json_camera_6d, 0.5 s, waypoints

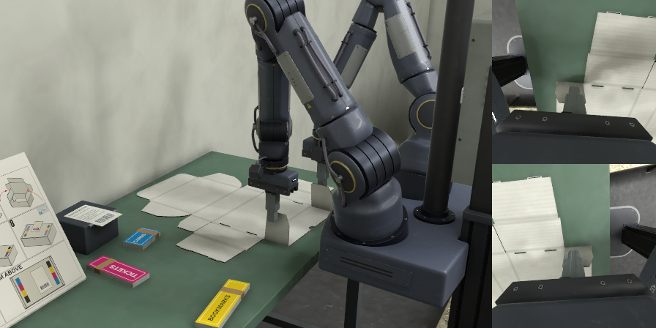R 207 54 1693, -2 94 34, 82 20 -53, 0. L 63 125 1493, -1 94 35, -83 -20 52, 0. Base. Camera 1483, 1 -94 -34
{"right": {"position": [0.207, 0.054, 1.693], "rotation": [0.565, -0.269, 0.780, 0.825, 0.204, -0.527], "gripper": 0.000}, "left": {"position": [0.063, 0.125, 1.493], "rotation": [-0.563, 0.289, -0.774, -0.827, -0.204, 0.525], "gripper": 0.000}, "base": [0.000, 0.000, 0.000]}

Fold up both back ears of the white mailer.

{"right": {"position": [0.161, 0.031, 1.791], "rotation": [0.631, -0.240, 0.738, 0.776, 0.224, -0.590], "gripper": 0.000}, "left": {"position": [-0.047, 0.134, 1.505], "rotation": [-0.500, 0.318, -0.806, -0.866, -0.181, 0.465], "gripper": 0.000}, "base": [0.000, 0.000, 0.000]}
